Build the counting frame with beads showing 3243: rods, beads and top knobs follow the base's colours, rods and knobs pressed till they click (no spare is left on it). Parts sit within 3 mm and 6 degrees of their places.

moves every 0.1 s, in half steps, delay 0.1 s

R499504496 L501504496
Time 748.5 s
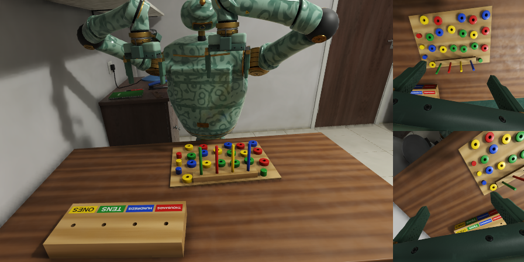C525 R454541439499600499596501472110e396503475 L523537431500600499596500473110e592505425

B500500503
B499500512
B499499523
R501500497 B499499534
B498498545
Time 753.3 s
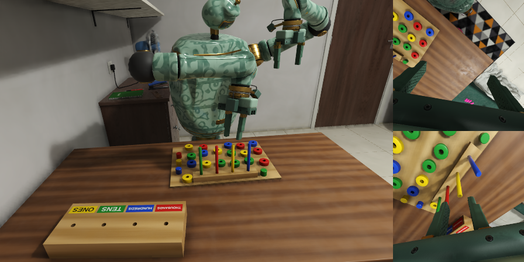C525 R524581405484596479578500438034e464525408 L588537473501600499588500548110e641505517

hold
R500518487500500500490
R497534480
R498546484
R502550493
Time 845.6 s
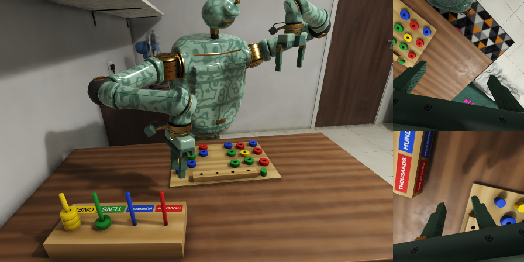C525 R484602393488599492451501587046e428545419 L591541474501600499588500548110e643507519

R597522569
R598524567
R601524564
R600522560
R595520553
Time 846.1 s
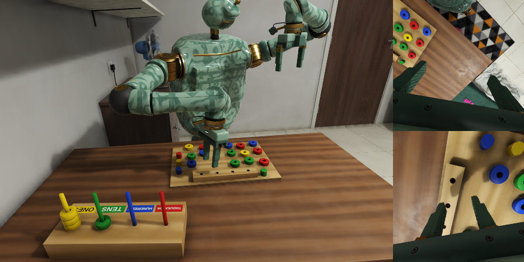C525 R511607412488599492451501587046e451553411 L591540474501600499588500548110e643507519

R588518543
R570514530
R547510517
R524506506
hold
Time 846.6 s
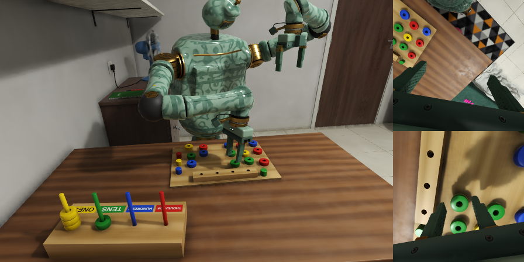C525 R529610421488599492451501587046e467556410 L591540474501600499588500548110e643507519

hold
hold
R503518497
R503532497
R503532497e494502502
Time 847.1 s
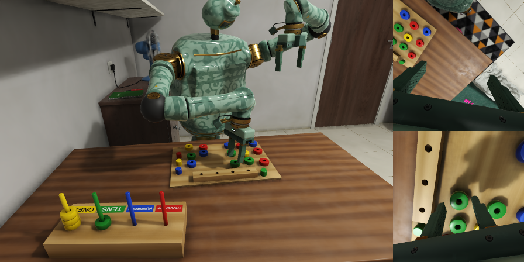C525 R529613421489599493451501587046e467558410 L591540474501600499588500548110e643507519

R503526497e494494500
R504518499e493490498
R502512499500502500460e492488496
R501506497500502500460
R503504497500500500465
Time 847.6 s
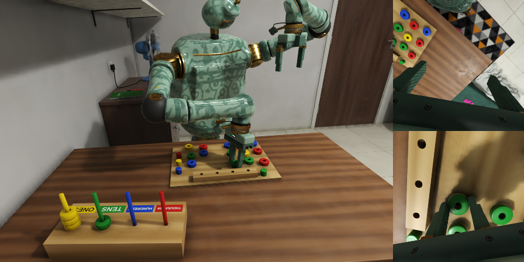C525 R529617421489599493452501588035e467558410 L591540474501600499588500548110e643507519

R503504497
R501500496
R485486486
R465468474
R438454458
R417446445
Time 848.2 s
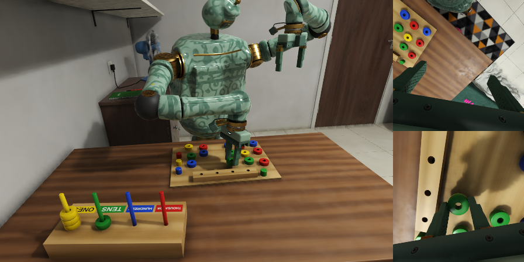C525 R521610416489599492452502588035e458553410 L591540474501600499588500548110e643507519

R406446438
R402448435
R403450431
R402452429
R401454425
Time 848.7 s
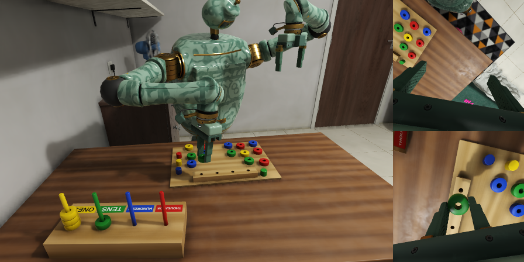C525 R494595399489599493452501588035e433541416 L591540474501600499588500548110e643507519

R403456424
R402456422
R403458420
R404462415
R405466413
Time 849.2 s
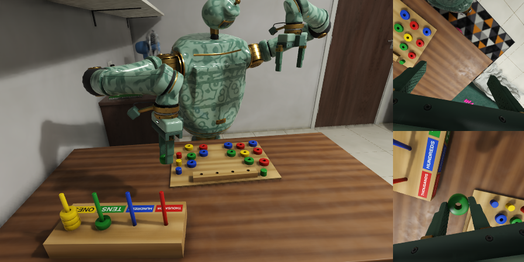C525 R467583380489599493452501588035e420536424 L591540474501600499588500548110e643507519

R406468408498500501500
R409472405
R417478404
R429486409
R451494428
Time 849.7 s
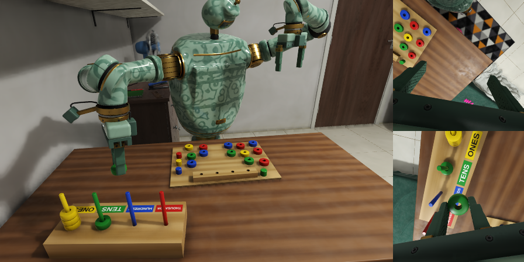C525 R443575357489599494452500588035e424533421 L591540474501600499588500548110e643507519

R471498449
R487500469
R496502482
hold
hold
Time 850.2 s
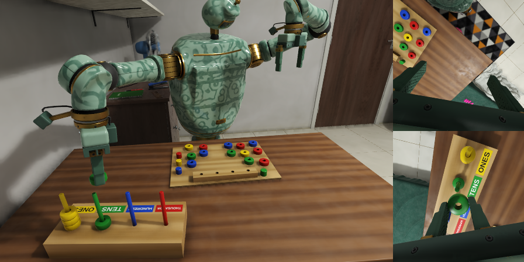C525 R439575351488599493452501588035e428532419 L591540474501600499588500548110e643507519

hold
R486514486
R473524478
R480526480
R494524489
R500522494
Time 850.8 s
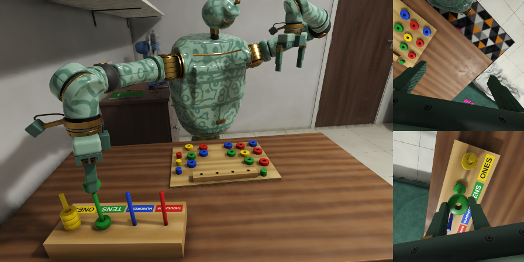C525 R435579349488599493452500588035e429534418 L591540474501600499588500548110e643507519

R500520494
R500524494
R502528493e463498526
R502536493e466500523
R500544494
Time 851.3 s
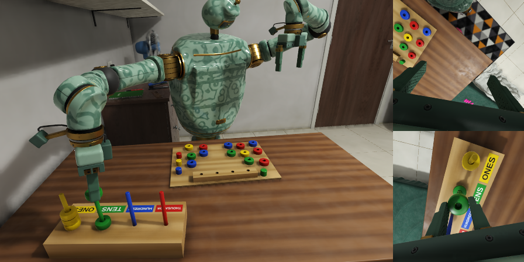C525 R435585348488599493452501588035e428536418 L591540474501600499588500548110e643507519

R500558494
R500570494
R501564491
R499548492
R500528494
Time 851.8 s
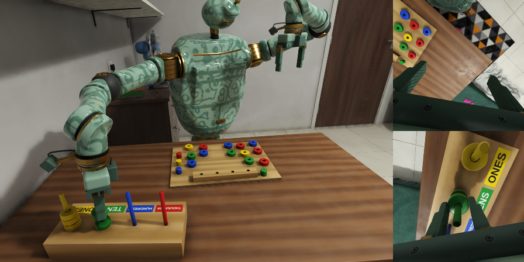C525 R435600348488599493452500588035e429542418 L591540474501600499588500548110e643507519

hold
hold
R500504494500500500511
hold
hold
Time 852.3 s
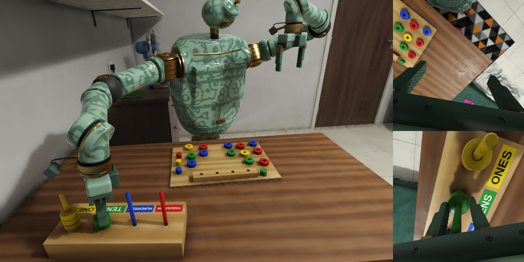C525 R435602348488599493452501588046e429542418 L591540474501600499588500548110e643507519

hold
R502500495
R509480501
R520460514
R547456543
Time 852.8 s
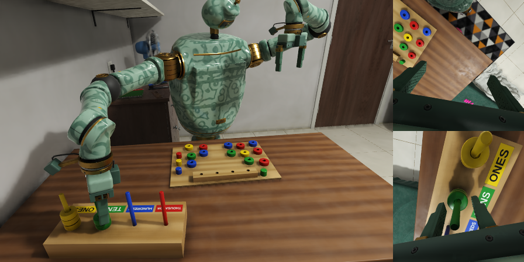C525 R437597350488599492452501588046e426540420 L591540474501600499588500548110e643507519

R571468568
R585484582
R591500588
R592510590
R592516590
